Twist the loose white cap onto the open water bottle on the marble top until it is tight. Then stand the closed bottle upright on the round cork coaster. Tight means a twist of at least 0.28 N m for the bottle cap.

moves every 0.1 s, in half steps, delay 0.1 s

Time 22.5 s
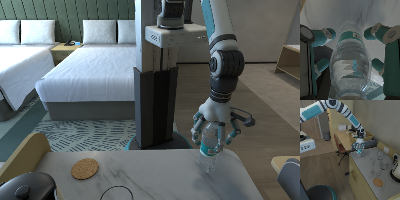C529 R550602374500600500403500526083t500450647i547484647m529540647r471540647l453485647e536472457

R497500504
hold
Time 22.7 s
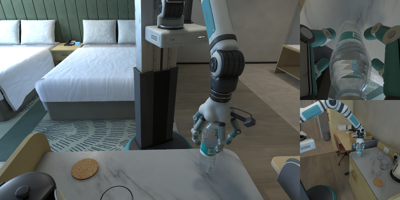C529 R550602374500600500403500526083t500450647i547484647m529540647r471540647l453485647e536472457

hold
hold
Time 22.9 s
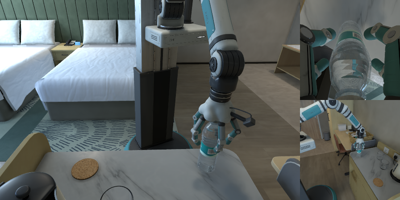C529 R550602374500600500403500526083t500450647i547484647m529540647r471540647l453485647e536472457

hold
R499506504
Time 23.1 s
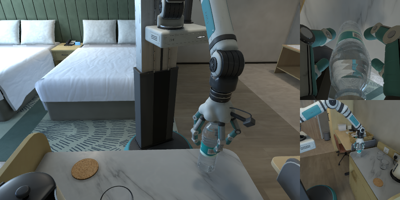C529 R550602374500600500403500526083t500450647i547484647m529540647r471540647l453485647e536472457

R499512504
R498516502
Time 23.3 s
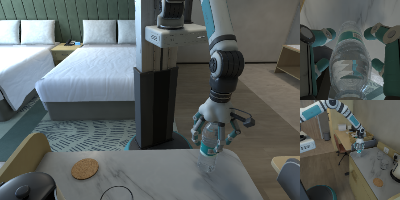C529 R550603374500600500403500526083t500450647i547484647m529540647r471540647l453485647e536472456

R498516502
R497520504500498500500
